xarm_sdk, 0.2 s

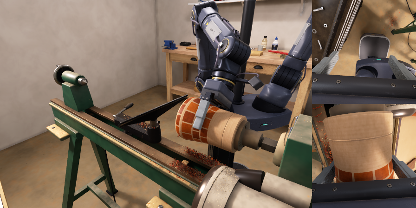R 560 -358 1091, 41 -40 -82, 57 -59 57, 109. L 377 193 1204, 0 0 -100, 0 -100 0, 110. Camera 1021 -511 1384, -91 3 -42, 6 100 -4
right.set_servo_cartesian([560.4, -357.7, 1091.4, 145.1, -0.7, 44.9])
right.set_gripper_position(846)
left.set_servo_cartesian([376.7, 193.1, 1203.6, 180.0, 0.2, 0.0])
left.set_gripper_position(850)

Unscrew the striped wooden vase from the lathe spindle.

right.set_servo_cartesian([555.2, -364.5, 1093.5, 127.2, 0.0, 44.5])
right.set_gripper_position(756)
left.set_servo_cartesian([375.9, 192.7, 1204.0, 180.0, 0.1, 0.0])
